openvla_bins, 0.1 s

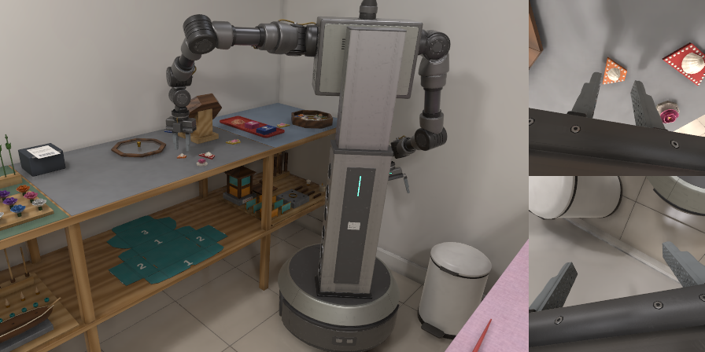R 636 86 2057, 28 96 9, -94 25 23, 110. L -334 -117 1720, -3 91 40, 98 11 -18, 39. Base. Camera 1423, 3 -91 -40

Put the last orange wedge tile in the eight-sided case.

128 128 128 128 128 128 255 127 133 131 128 128 128 91 128 128 128
